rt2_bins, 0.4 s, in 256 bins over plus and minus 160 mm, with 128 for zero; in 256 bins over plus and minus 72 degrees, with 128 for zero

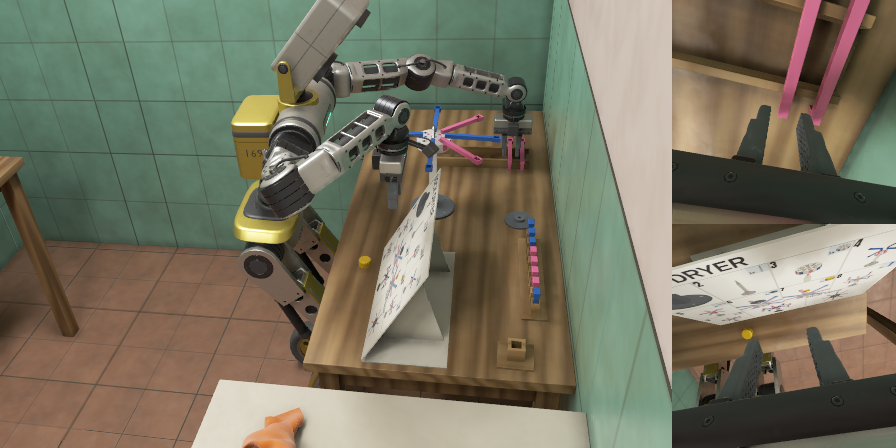R 305 -276 317, 0 0 -100, -3 -100 0, 46. L 603 363 70, 0 0 -100, 100 -4 0, 28. Base. Camera 437 -1565 1165, -17 80 -58, 99 15 -8

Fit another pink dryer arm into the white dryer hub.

0 128 128 128 128 128 128 148 128 129 119 128 128 128 190 128 128 128
